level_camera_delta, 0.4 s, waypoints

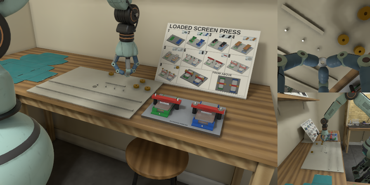R -44 344 906, 0 100 1, 94 1 -35, 14, tips 0 -18 132, 12 7 132, -11 6 132. Base. Camera 424, 1 42 91, 100 -3 0

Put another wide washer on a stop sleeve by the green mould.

R617494403499500500486t500503498i496498497m504498497
